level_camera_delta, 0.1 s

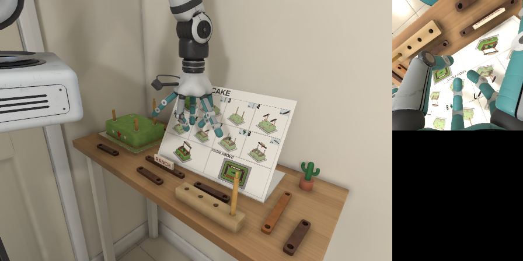R -4 245 628, 0 100 1, 59 -1 81, 34, tips 0 -25 147, 112 -37 129, 15 20 146, -15 21 147, -112 -37 130. Base. Camera 1257, 1 39 92, 100 -3 0

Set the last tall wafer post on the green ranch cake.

R531505445499498500501t500500500i500500500m500500500r500500500l500500500 B500500500
